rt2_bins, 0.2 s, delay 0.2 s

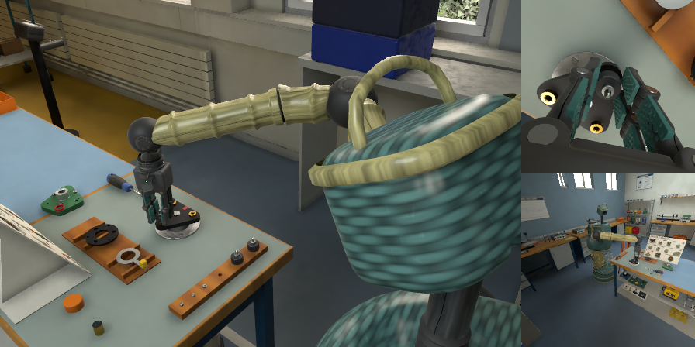R 823 -310 71, 0 0 -100, 93 36 0, 27. Base. Camera 7 331 805, 51 -68 -53, -81 -58 -3

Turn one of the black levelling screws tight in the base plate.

0 128 128 128 128 128 49 255 128 128 128
